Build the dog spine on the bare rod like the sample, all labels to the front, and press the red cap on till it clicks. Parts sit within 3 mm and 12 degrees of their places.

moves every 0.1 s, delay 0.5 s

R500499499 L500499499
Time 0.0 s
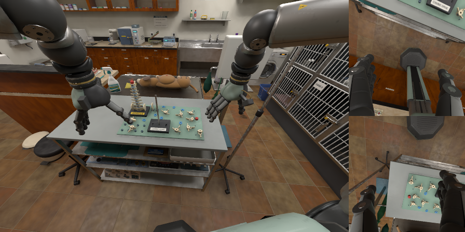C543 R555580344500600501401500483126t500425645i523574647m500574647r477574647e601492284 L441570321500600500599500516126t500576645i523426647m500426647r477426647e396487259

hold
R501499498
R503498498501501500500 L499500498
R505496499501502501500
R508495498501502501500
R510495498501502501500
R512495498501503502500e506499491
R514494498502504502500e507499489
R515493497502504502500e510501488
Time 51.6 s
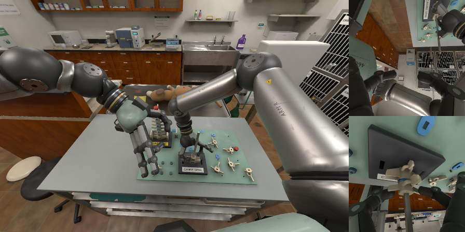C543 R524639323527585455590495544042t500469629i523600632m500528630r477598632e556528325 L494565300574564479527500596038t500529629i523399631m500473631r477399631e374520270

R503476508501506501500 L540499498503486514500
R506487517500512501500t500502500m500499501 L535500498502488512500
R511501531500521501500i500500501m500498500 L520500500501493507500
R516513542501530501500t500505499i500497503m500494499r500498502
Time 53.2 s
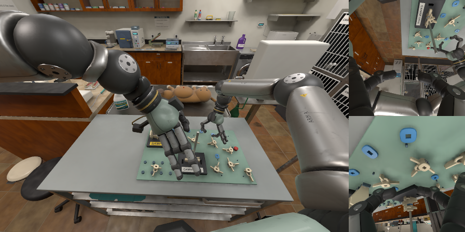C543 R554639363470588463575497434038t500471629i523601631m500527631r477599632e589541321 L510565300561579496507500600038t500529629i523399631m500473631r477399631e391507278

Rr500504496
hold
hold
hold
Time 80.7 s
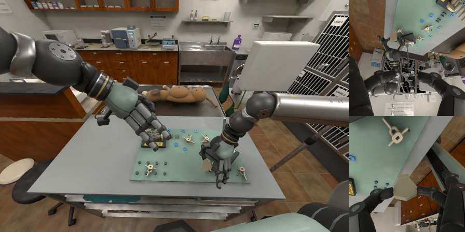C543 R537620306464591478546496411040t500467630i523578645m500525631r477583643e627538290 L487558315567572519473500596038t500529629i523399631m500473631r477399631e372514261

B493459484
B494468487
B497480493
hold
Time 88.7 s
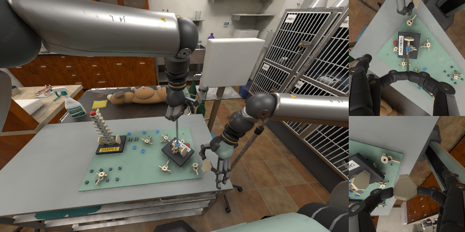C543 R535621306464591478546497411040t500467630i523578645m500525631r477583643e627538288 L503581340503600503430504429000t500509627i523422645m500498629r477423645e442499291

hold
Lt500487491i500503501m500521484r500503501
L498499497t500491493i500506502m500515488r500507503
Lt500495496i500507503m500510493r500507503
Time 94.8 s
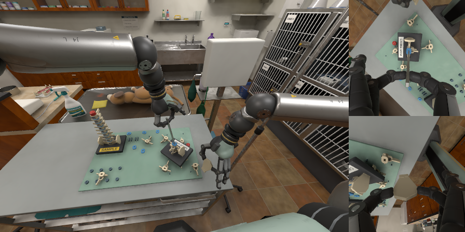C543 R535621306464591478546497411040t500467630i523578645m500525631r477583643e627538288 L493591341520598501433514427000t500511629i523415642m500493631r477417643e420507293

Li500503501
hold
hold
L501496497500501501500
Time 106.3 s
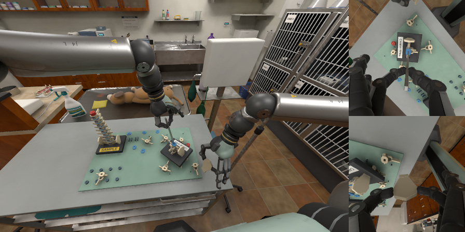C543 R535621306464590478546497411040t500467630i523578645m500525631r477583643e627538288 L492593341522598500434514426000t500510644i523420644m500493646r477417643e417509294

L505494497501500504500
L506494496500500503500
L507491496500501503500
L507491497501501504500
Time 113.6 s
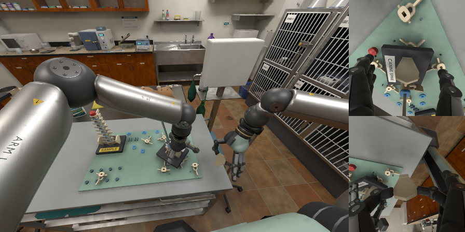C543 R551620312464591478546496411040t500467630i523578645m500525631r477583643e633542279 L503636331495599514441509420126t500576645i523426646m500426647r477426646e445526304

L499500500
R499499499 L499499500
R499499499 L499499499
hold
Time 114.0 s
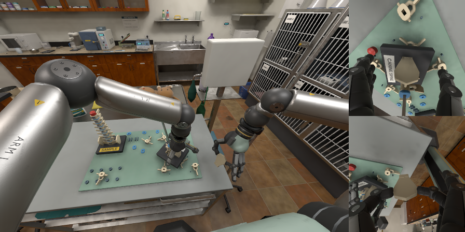C543 R551619312464591478546496411040t500467630i523578645m500525631r477583643e633542279 L503636331496599514441509420126t500576645i523426646m500426647r477426646e445526305

hold
L497506500
L496512502501500501500
L496514503
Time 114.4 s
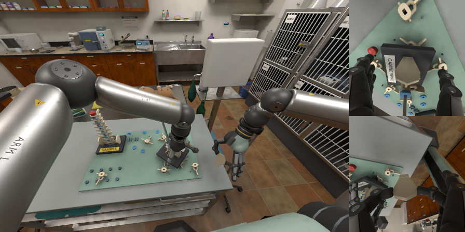C543 R551619312464591478546496411040t500467630i523578645m500525631r477583643e633542279 L503636332496599514441509420126t500576645i523426646m500426647r477426646e445526304

L496514502e505508502
L496514501e503508502
L497513501t500498500i500502500m500502500r500502500e503509502
L498507501t500494500i500506500m500506500r500506500
Lt500491500i500509500m500509500r500509500
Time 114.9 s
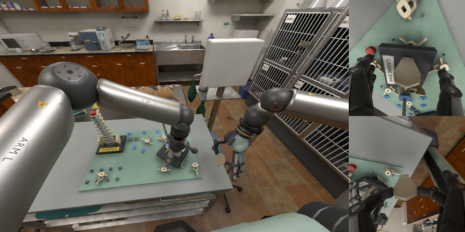C543 R551619312464591478546496411040t500467630i523578645m500525631r477583643e633542279 L503639333495599515441509420126t500576645i523426646m500426647r477426646e445528305

Lt500489500i500510500m500510500r500510500
Lt500490500i500511500m500510500r500511500
Lt500494502i500502501m500501501r500502501
L499499498t500483505i500508503m500507503r500508503
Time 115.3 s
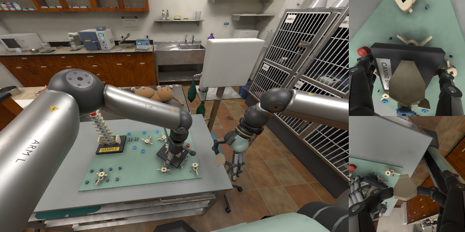C543 R551620312464591478546496411040t500467630i523578645m500525631r477583643e633542279 L501645334495599515440509420126t500575645i523426646m500426647r477426646e446532306

Lt500469506i500514504m500513504r500514504
Lt500465504i500518503m500517503r500518503
Lt500465502i500520502m500519502r500520502
hold
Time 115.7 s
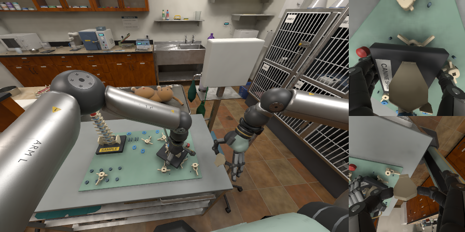C543 R551620312464591478546496411040t500467630i523578645m500525631r477583643e633542279 L501646334495599515440509420116t500568644i523435646m500435647r477435646e446532306

hold
hold
L500497498501501502500
L500494498501501504500e507503500
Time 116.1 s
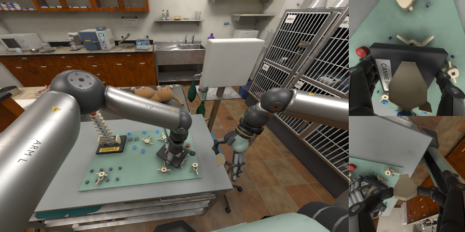C543 R551619312464591478546496411040t500467630i523578645m500525631r477583643e633542279 L501646334494599515441509420114t500566646i523435647m500434648r477434647e446532306

L500492499501500504500e507503500
L501490499501500504500e508500499
L500488499502500504500e509499499
L500488498501500504500e511497498
L500490498501500503500
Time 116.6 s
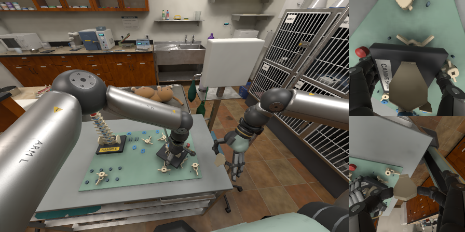C543 R551619312464591478546496411040t500467630i523578645m500525631r477583643e633542279 L501646334492599515440508421114t500567646i523435647m500435647r477435647e447532306

hold
Li500520503m500519503r500515503
Li500521503m500520503r500508502
hold
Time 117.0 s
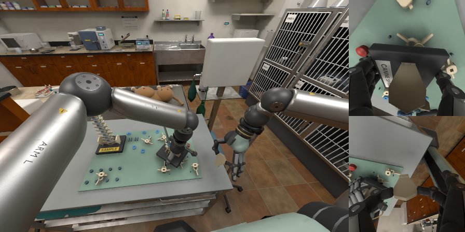C543 R551619312464591478546496411040t500467630i523578645m500525631r477583643e633542278 L501644334487598517440505420114t500566646i523435647m500435647r477435647e450533305

L499497498501500500500
L499499497503500501500
L499500497504500501500
L499500497504500501500m500522503
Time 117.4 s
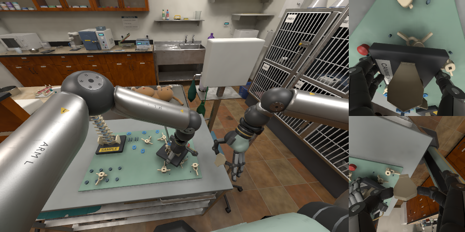C543 R551619312464591478546496411040t500467630i523578645m500525631r477583643e633542278 L501642334485597518440505420114t500566646i523435647m500434647r477443648e452532305

L499499497504499501500
L499499497504499501500t500475503i500516503m500517503r500505501
L499498498t500492502i500505501m500506501r500502500
Lt500501500i500499500m500499500r500499500
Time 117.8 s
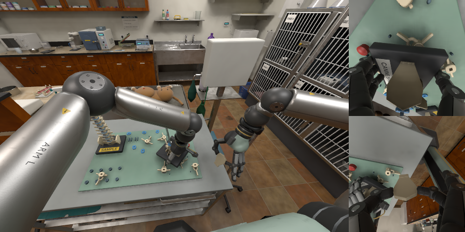C543 R551619312464591478546496411040t500467630i523578645m500525631r477583643e633542279 L501643334484597521440507421114t500565646i523435647m500434647r477443648e452532305

R499499499
Li500499500m500499500r500498500
Lt500500501m500499500r500498500
Lt500502500i500498500m500497500r500496500
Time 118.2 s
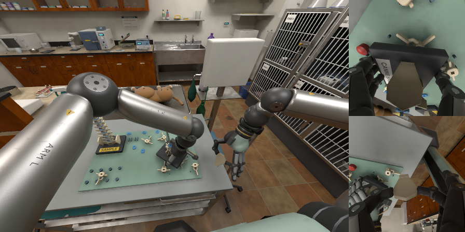C543 R551619312464591478546496411040t500467630i523578645m500525631r477583643e633542279 L501644333483595527440511421114t500566646i523435647m500434647r477443648e454533305

Lt500507499i500493500m500495500r500491500
Lt500507499r500488499
Lt500505499i500497500r500485497
Lt500501500r500492498
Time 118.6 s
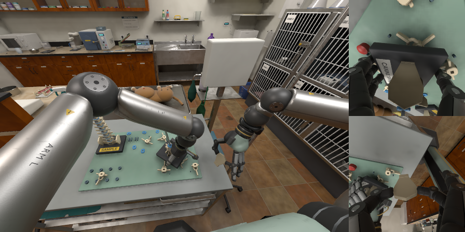C543 R551619312464591478546496411040t500467630i523578645m500525631r477583643e633542279 L501644334483595526440511420118t500568646i523433646m500432647r477442648e454533305

Lm500501500r500497499
Lr500501500
hold
hold
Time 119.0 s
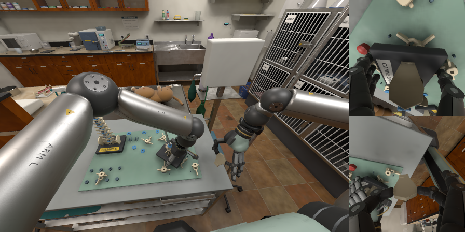C543 R551619312464591478546496411040t500467630i523578645m500525631r477583643e633542279 L501644333483595526440511420126t500574645i523426646m500427646r477432648e454533305

L501499497498501497500t500499500i500501500m500501500
L502498497495501494500t500495502i500503501m500503501r500502501
L502498497494501493500t500499500i500501500m500501500r500501500
L503498497495501493500t500498501i500502501m500501501r500502501
L503499496494501492500t500495502i500503501m500503501r500503501
L503500496494501492500t500501500i500500499m500499500r500500499
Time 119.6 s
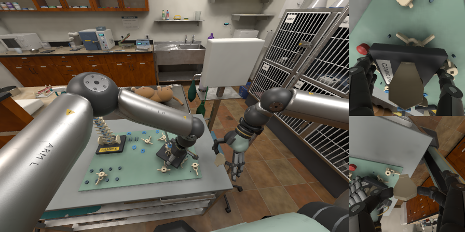C543 R551619312464591478546496411040t500467630i523578645m500525631r477583643e633542279 L501644333483595526440511421126t500574645i523427646m500428647r477427647e454533305

L503501496494500493500t500501499i500499499m500499499r500500499
L503501496494500493500i500498499
L503501497494501493500
L502501497495501493500t500500499i500502500m500501500r500502500
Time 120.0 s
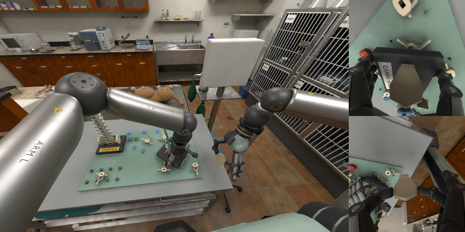C543 R551619312464591478546496411040t500467630i523578645m500525631r477583643e633542279 L503644332494598518440510421125t500572646i523429647m500429647r477429647e447533306

L501501498t500496499i500506500m500505500r500505500
L500500498499500499500t500493500i500509500m500508500r500509500
Lt500490500i500511500m500510500r500510500
Lt500495500i500501500m500503500r500501500
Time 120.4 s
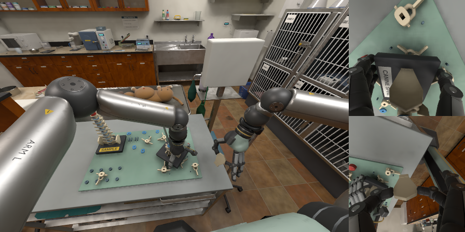C543 R551619312464591478546496411040t500467630i523578645m500525631r477583643e633542279 L505644331504600508441509420125t500572646i523429646m500429647r477430647e440536307

Lt500488504i500506502m500504502r500505502
Lt500474505i500512503m500511503r500512503
Lt500464504i500520504m500518504r500520504
hold
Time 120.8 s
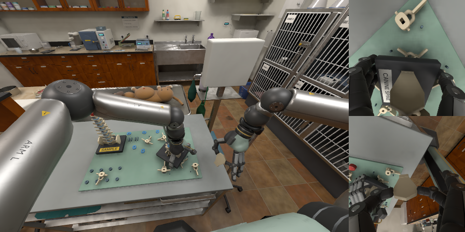C543 R551619312464591478546496411040t500467630i523578645m500525631r477583643e633542279 L506645330509599504440509420117t500569645i523434646m500434647r477434646e436538307

Lt500464502i500522503m500520503r500521503
Li500521502
hold
hold
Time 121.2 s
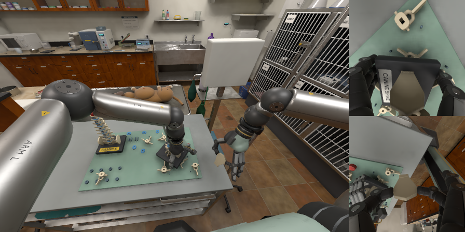C543 R551619312464591478546496411040t500467630i523578645m500525631r477583643e633542279 L506645330509600504441509420115t500567645i523435646m500434647r477434646e436538307

L499496500498500498500
L498492500496501496500
L497490501496501495500
L497489501495501495500e493497499
L497490502494501495500
L497488501495500496500
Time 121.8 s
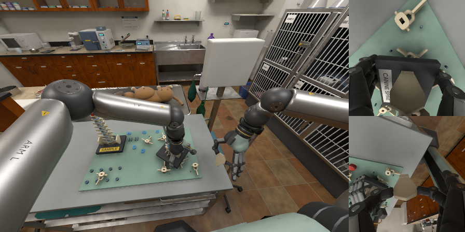C543 R551619312464591478546496411040t500467630i523578645m500525631r477583643e633542279 L506645330509600504441508420114t500567646i523435646m500435647r477435647e436538307

L496490498497501498500
L494494494498502499500
L493497491
L492497490498501501500
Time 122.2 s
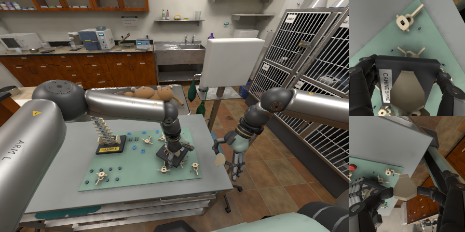C543 R551619312464591478546496411040t500467630i523578645m500525631r477583643e633542279 L505643331516599496440507420114t500567646i523435647m500435647r477435647e432538307

L491497489499501501500
L491497489499501501500
L491497490499501501500
L491497491499501501500
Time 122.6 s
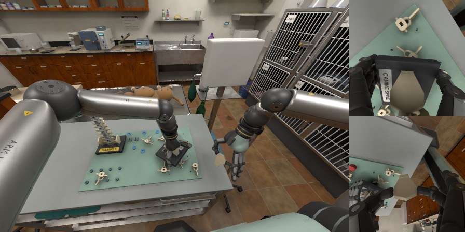C543 R551620312464591478546496411040t500467630i523578645m500525631r477583643e633542278 L503641330519598492439506421114t500566646i523435646m500435647r477435647e428538306

L491497491498502502500
L492498490497502503500
L492498491497502503500
L492498491497502502500
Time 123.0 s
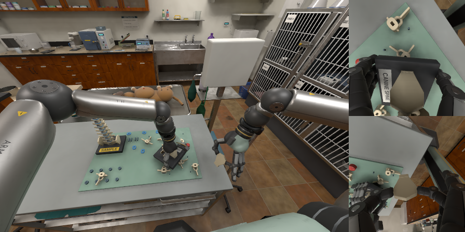C543 R551619312464591478546496411040t500467630i523578645m500525631r477583643e633542278 L501641326519598491437505423114t500566646i523435646m500435647r477434647e425538306

hold
hold
Lt500466502i500522503r500523503
hold
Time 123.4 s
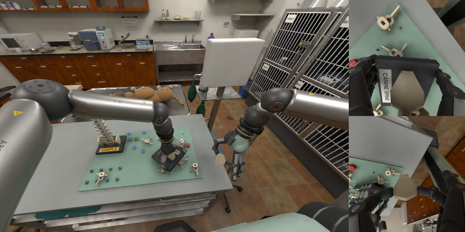C543 R551619312464591478546496411040t500467630i523578645m500525631r477583643e633542278 L498641324517598489434503425114t500566646i523435646m500434647r477434646e423537305

L496496497
L492496494500501500500
L488496491500504500500e495496498
L485497490500505500500e492494497
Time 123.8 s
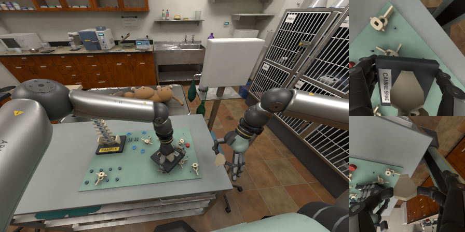C543 R551620312464591478546496411040t500467630i523578645m500525631r477583643e633542278 L497641322515598486431500427114t500566646i523435646m500434647r477434647e423537305

L483497490501505500500e492496497
L482497491501506500500e490495496
L482497492500506500500e491494496
L482497492500506500500e493497497
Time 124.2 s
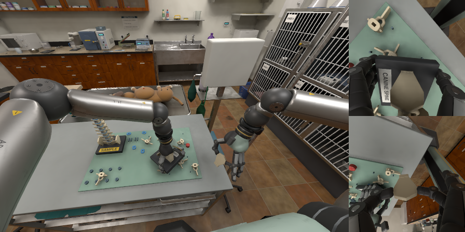C543 R551620312464591478546496411040t500467630i523578645m500525631r477583643e632542278 L495641321515598485429500430114t500566646i523435647m500434647r477434647e423536305

L482497492501507500500e492497497
L481498492501508500500e492494496
L481498492500508500500
L482497493501508500500
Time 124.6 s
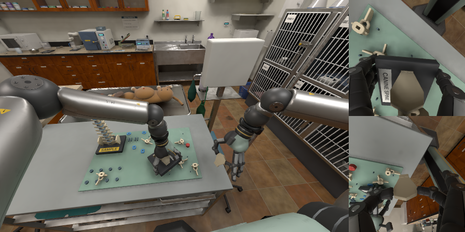C543 R551619312464591478546496411040t500467630i523578645m500525631r477583643e633542279 L490641317513598483421500439114t500566646i523435647m500434647r477434647e419534304

L482498493501508500500
L482498493500508500500
L482497493500508500500
L482497494501508500500
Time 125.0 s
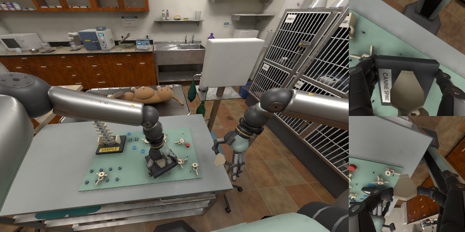C543 R551620312464591478546496411040t500467630i523578645m500525631r477583643e632542279 L484641314511598482414500450114t500566646i523435647m500434647r477434647e416532303

L481498493501508501500
L482498493501509501500
L482497494500509500500
L482497495500509500500e495493496
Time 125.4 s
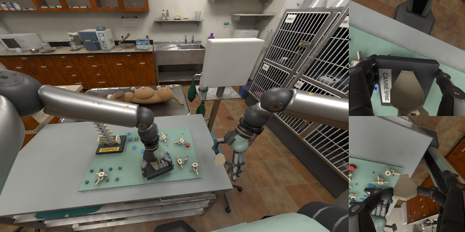C543 R551619312464591478546496411040t500467630i523578645m500525631r477583643e633542279 L478641311508598480407500463114t500566646i523435647m500434647r477434647e413530302

L482497496501509500500e497494496
L484497496501509500500e496494496
L484498496500508500500e497494496
L484498497500509500500
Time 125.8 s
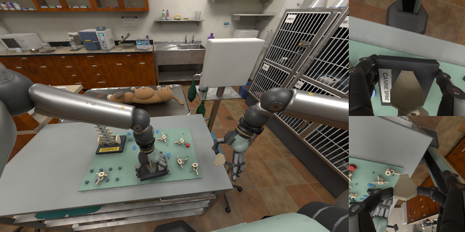C543 R551619312464591478546496411040t500467630i523578645m500525631r477583643e633542279 L473641308505598479402500478114t500566646i523435647m500434647r477434647e411528300

L484497497501509500500
L484497498501509500500
L484498499501509500500
L484497499501509500500
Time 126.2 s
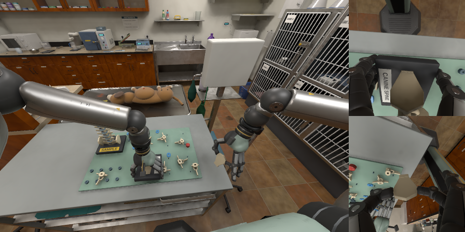C543 R551619312464591478546496411040t500467630i523578645m500525631r477583643e633542279 L467641306501598479400500494114t500566646i523435647m500434647r477434647e409526299

L485497499501509500500e493501497
L486498499500508500500e490507498
L487498499500507500500
L491497500501504500500
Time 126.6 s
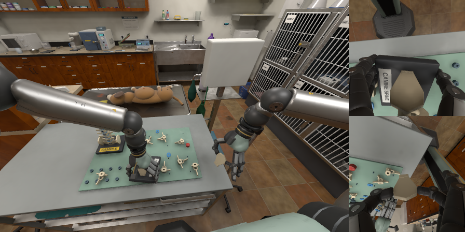C543 R551619312464591478546496411040t500467630i523578645m500525631r477583643e633542279 L462641305498598479401500511114t500566646i523435647m500434647r477434647e408523298

L495497501
hold
hold
L492497501501503500500
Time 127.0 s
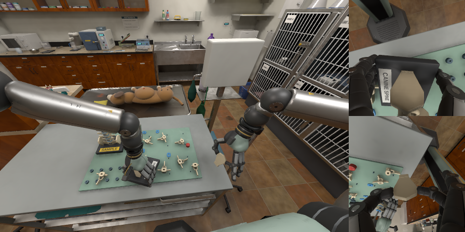C543 R551619312464591478546496411040t500467630i523578645m500525631r477583643e633542279 L457641303495598479403500526114t500566646i523435647m500434647r477434647e406524297

L488498500501507499500
L486498499501509499500
L485498499501511499500e491503496
L485497500501511499500e486507495
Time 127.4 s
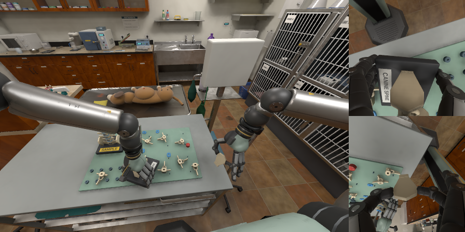C543 R551619312464591478546496411040t500467630i523578645m500525631r477583643e633542279 L456641303494598480404500529114t500566646i523435647m500434647r477434647e405524297

L486498500501511499500
L487498501501511499500
L488498502501511499500
L488498503501512499500e491505496
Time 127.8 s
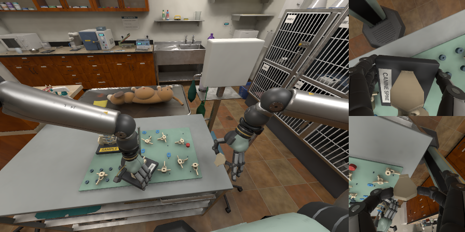C543 R551619312464591478546496411040t500467630i523578645m500525631r477583643e633542279 L452642303492598482409500541114t500566646i523435647m500434647r477434647e404523296

L488498504501512499500e486509495
L489498505501512498500e488505494
L490498506500512498500e493499495
L492498507501512498500
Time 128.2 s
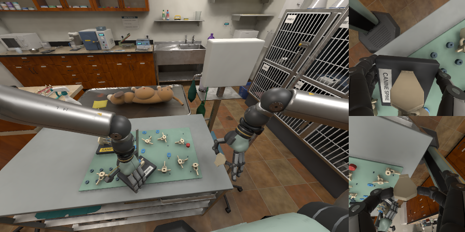C543 R552619312464591478546496411040t500467630i523578645m500525631r477583643e633542279 L447642303489598485418500557114t500566646i523435647m500435647r477434647e400525294

L493498508501513498500e492506496
L494499508500513498500e488511496
L494499509500513497500e492508496
L495499509501513497500e495502496
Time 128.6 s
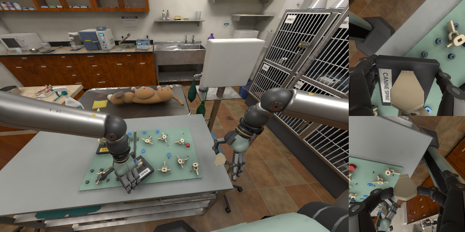C543 R552619312464591478546496411040t500467630i523578645m500525631r477583643e634542279 L442642304488599489429499570114t500566646i523435647m500435647r477434647e396527293

L498499510501513497500e496500497
L499499510500513497500e498500498
L499499509500513497500e496501497
L501500509501514496500e494507497
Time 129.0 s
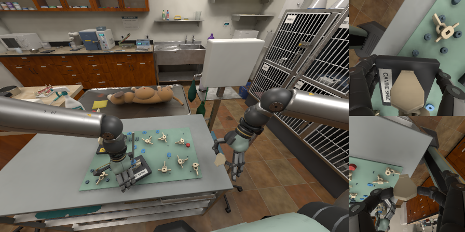C543 R552619312464591478546496411040t500467630i523578645m500525631r477583643e633542279 L438643307487599492442499581114t500566646i523435647m500435647r477435647e392529291

L502500509501514495500e491512496
L504501509500514495500
L506501511501513495500
L510502511501513495500
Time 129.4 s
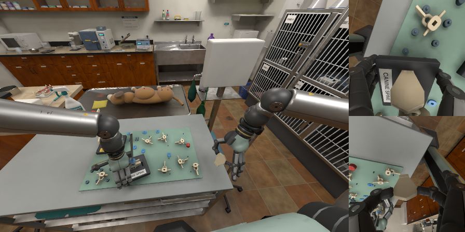C543 R552619312464591478546496411040t500467630i523578645m500525631r477583643e634542279 L436644311489599496457499590114t500567645i523435647m500435647r477435647e390529289

L512502511500512495500
L513501510500510496500
L511500507500507497500
L510500505500505497500
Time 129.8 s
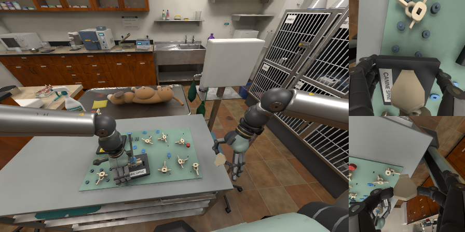C543 R552619312464591478546496411040t500467630i523578645m500525631r477583643e634542279 L437646315495600499473499596114t500567645i523435647m500435647r477436647e386533287

L509500503500504497500
L507501502500503496500
L505501500500501495500
L503500500
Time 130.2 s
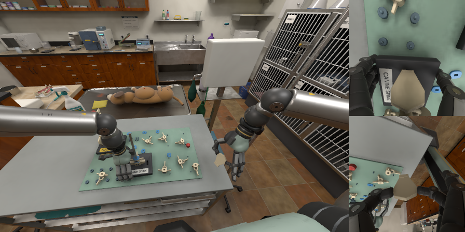C543 R552619312464591478546496411040t500467630i523578645m500525631r477583643e634542279 L440648320500600501487499599114t500567645i523435647m500435647r477436647e386535288

L502500500t500474503i500517502m500515502r500516502
Lt500491502i500506501m500505501r500505501
Lt500501500i500499500m500499500r500499500
hold
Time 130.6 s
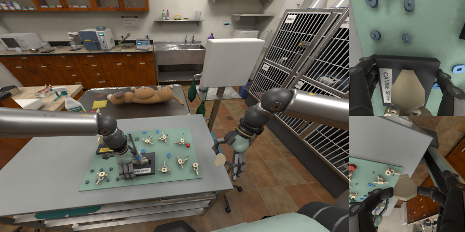C543 R552619312464591478546496411040t500467630i523578645m500525631r477583643e634542279 L443650321505600502491499600114t500567645i523435647m500435647r477436647e386537288

Li500499500m500499500r500499500
Lt500500501
Lt500502500i500498500m500497500r500497500
Lt500506500i500493500m500493500r500495501
